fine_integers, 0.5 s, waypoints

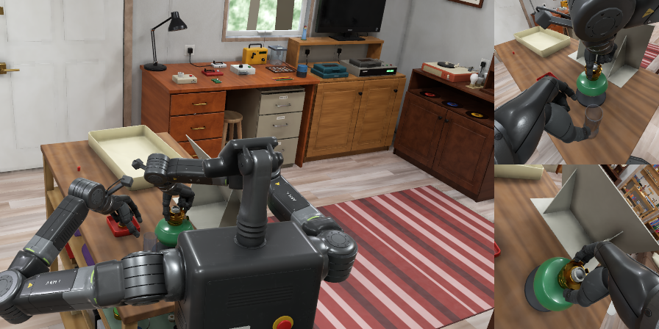R 553 38 154, 0 0 -100, 58 -81 0, 52, tips 16 14 124, 24 80 125, 7 81 125, -9 40 57, -21 40 52. L 439 173 191, -14 -52 -84, -97 26 0, 39, tips 16 -10 124, 15 -83 125, 6 -43 74, -10 -40 66, -22 -39 60. Base. Camera -918 390 1049, 84 -33 -42, -32 -94 10
55346,3756,15431,-29894,-9565,-35,5215,1628,1352,12434,2436,8043,12516,670,8091,12522,-945,4050,5746,-2133,4026,5237,43914,17339,19139,16099,-21058,4783,3856,1557,-971,12447,1525,-8330,12503,636,-4323,7422,-981,-4050,6593,-2164,-3939,5967,0,0,0

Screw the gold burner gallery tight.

55222,3802,15420,-29224,-11523,-4,5887,1583,986,12444,2381,8353,12530,683,8496,12543,-945,3944,5877,-2119,3986,5380,43865,17303,19171,16104,-20960,4833,3843,1553,-983,12449,1528,-8349,12503,637,-4324,7433,-983,-4047,6525,-2147,-3941,5976,86,28,-4
